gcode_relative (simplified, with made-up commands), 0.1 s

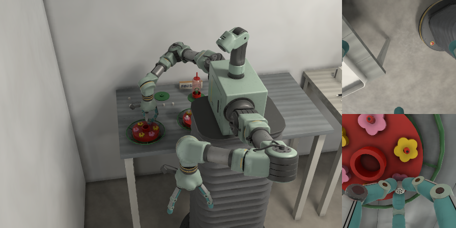R 372 -367 60, -1 0 -100, -35 -94 0, 10, tips 0 -12 146, 12 7 146, -12 7 146. L 303 422 317, 0 0 -100, 0 -100 0, 142, tips 0 82 147, 71 -41 147, -71 -41 147. Base. Camera 474 1263 1352, -11 -79 -61, -99 15 -2

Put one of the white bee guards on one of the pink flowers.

T1 G91 G1 X0.0 Y0.0 Z0.0 A0.0 B0.0 C0.0 S0.0
T1 M100 (thumb) 0.0 -2.6 0.8
T1 M100 (index) 3.1 2.6 1.8
T1 M100 (middle) -4.5 3.3 2.5
